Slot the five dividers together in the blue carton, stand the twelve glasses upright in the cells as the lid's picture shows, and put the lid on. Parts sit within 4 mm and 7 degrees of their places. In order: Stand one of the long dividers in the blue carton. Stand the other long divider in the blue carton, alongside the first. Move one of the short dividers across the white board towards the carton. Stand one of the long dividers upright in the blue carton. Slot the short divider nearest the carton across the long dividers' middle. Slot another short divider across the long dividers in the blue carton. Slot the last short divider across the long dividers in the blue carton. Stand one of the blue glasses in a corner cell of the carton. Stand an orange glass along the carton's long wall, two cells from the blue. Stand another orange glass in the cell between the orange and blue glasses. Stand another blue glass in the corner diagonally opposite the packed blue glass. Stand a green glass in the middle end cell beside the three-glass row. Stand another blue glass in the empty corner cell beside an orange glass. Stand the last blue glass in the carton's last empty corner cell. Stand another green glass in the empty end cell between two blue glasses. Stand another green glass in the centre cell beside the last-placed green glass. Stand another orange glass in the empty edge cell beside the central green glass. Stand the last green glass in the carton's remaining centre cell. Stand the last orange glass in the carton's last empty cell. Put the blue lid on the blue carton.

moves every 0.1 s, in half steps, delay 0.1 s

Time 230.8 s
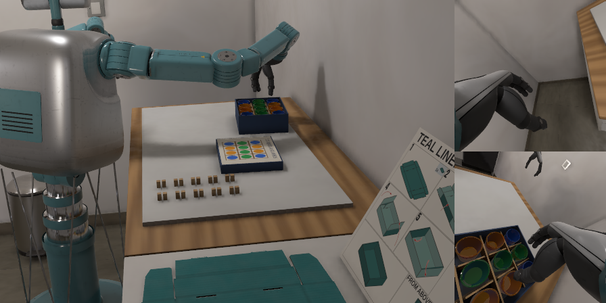C520 R524622744498600495448503586068t515505624i521589625m505588625e493588678 L393622830505600495433500425068t515495625i521411626m504411626e305595805

R477500521499540506500 L595500452495490493500
R477500521501538507500 L594500451495490493500
R478500522501538507500 L594500451495492493500
R478500522501538507500 L594500451495492493500
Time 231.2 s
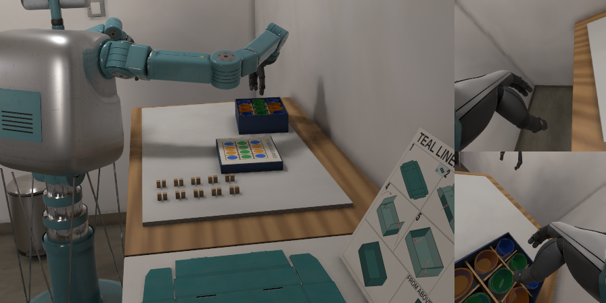C520 R519622748492600495474503597070t515504624i521589625m505589625e493587671 L414622820510599491439499421070t515495625i521411626m504410626e323595804

R479500521501540507500 L594502451495492493500e584492473
R478500520501540507500 L594504451495492493500
R478500520501538507500 L593508453495492493500
R478500522501538507500 L587514455495492493500e571478464
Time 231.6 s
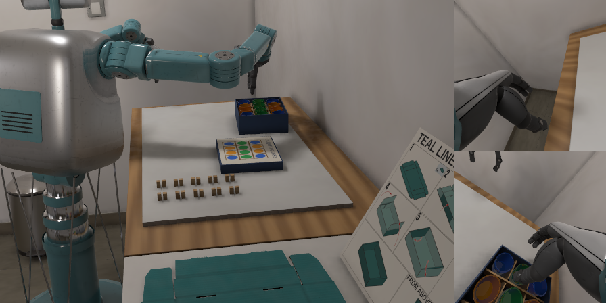C520 R514621753487599498503502600070t515504624i521589625m505589625e492586667 L434622810515598488443498418070t515495625i521411626m504410626e341594798

R478500522503540506500 L572516462497494494500e554466473
R477500521503540506500 L548514476498496495500e532466484
R476502519503538506500 L523510488499498497500e517482491
R477502521503538506500
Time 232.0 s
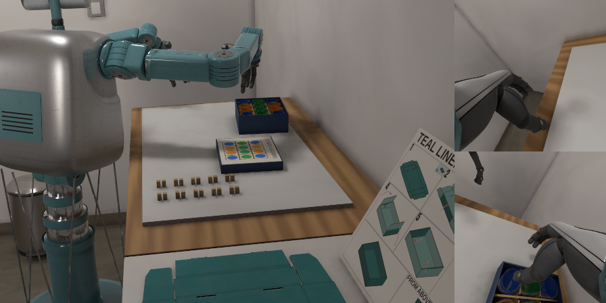C520 R509622758482598504530502595070t515504624i521589625m505589625e492585664 L449625802520597486447498415070t515495625i521411626m504410626e353589792

R477506521503538506500 L503500499
R478512520504538505500
R482516515504532505500 L500500500
R487516511503520504500
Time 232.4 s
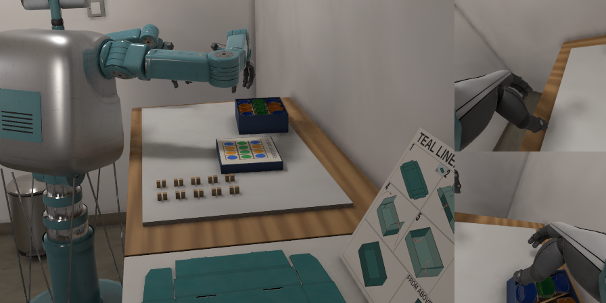C520 R504623762481597511555501583070t515504624i521589625m505589625e492585664 L450625801520597486447498415070t515495625i521411626m504410626e354588791

R494512506501512503500
Re501494503
hold
hold
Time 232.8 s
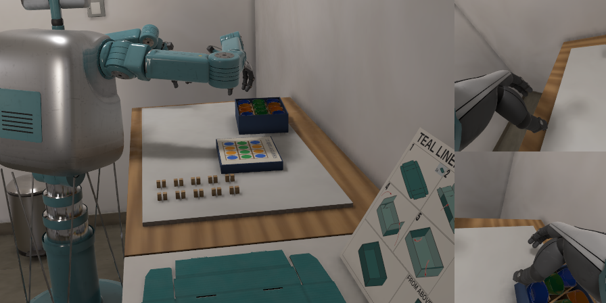C520 R503625764480597514564502577070t515504624i521589625m505589625e492586665 L450625801520597486447498415070t515495625i521411626m504410626e354588791

hold
R500500500
hold
B500500497
B500499490
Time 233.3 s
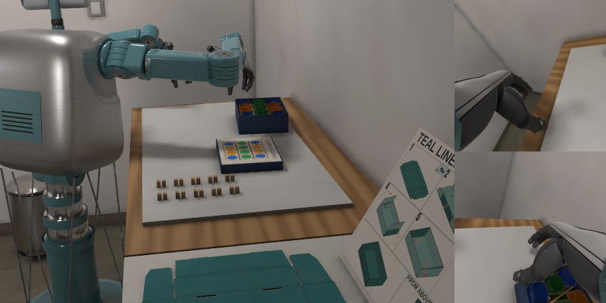C520 R503625764480597515564502577070t515504624i521589625m505589625e492585665 L450625801520597486447498415070t515495625i521411626m504410626e354588791

B499498480
B498498469
B498497459
B498497450
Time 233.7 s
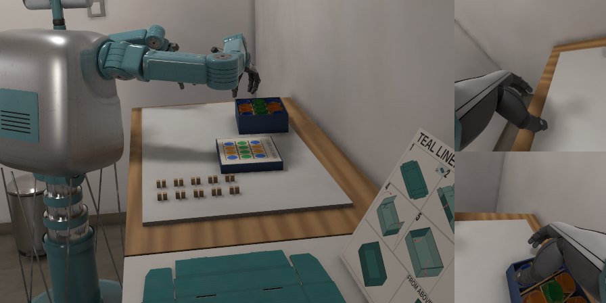C520 R509625749482597516570501571070t515504624i521589625m505589625e490585652 L460625791519597484440498420070t515495625i521411626m504410626e364588790

B498496441
B498496434
B498495429
B497495426
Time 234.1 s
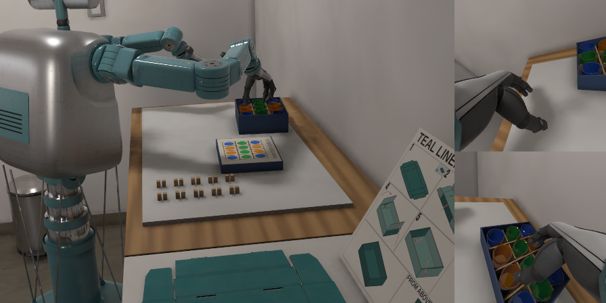C520 R518625721485597519581501558070t515504624i521589625m505589625e484585632 L477625771516597481427498432070t515495625i521411626m504410626e379588787

B497495423
B497495421
B497494421
B497494424
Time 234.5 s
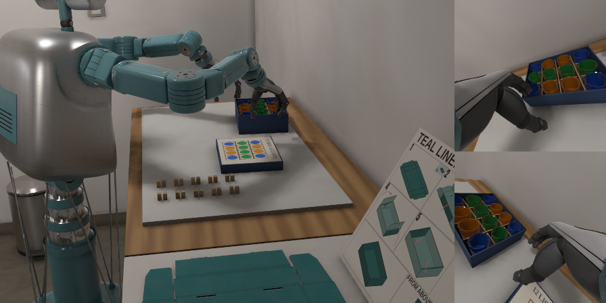C520 R523625674490597523594501535070t515504624i521589625m505589625e464585594 L496625733510597477412498453070t515495625i521411626m504410626e408588773

B497495427
B497496432
B497496438
B498496445
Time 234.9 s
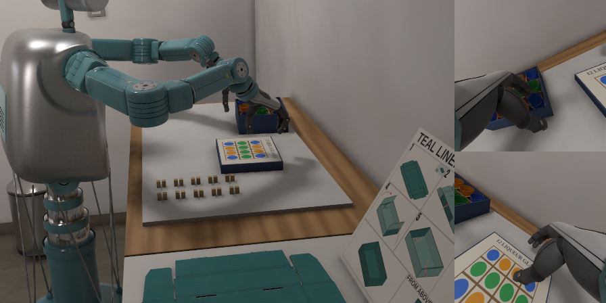C520 R518625641495597524599501517070t515504624i521589625m505589625e448585576 L503625704506597476404498471070t515495625i521411626m504410626e422588761

B498497454
B499498463
B499498473
B499499484
